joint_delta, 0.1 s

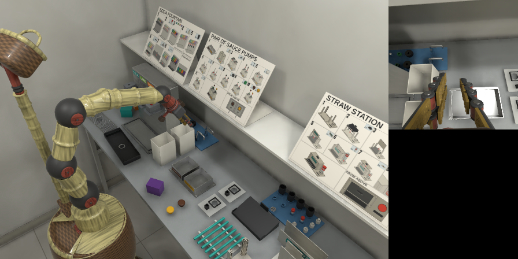R joints -2 -11 25 96 0 39 3, 628 26 314, 51 2 -86, 0 -100 -3, 26. Torso joints 151. Base. Camera -140 -1034 1398, 46 60 -65, 79 -62 -2

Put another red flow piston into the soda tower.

R576524512489552469393503
